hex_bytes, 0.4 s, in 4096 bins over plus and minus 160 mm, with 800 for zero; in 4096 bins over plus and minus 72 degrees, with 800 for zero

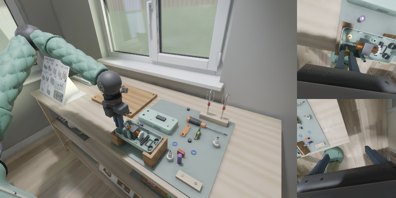R 308 236 127, 0 100 0, 74 0 -67, 110. L -160 434 476, 0 100 -1, 80 0 -60, 14. Base. Camera 553, -4 54 84, 100 7 0

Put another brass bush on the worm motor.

80080080080080080000080080381B800800800FFF800800800
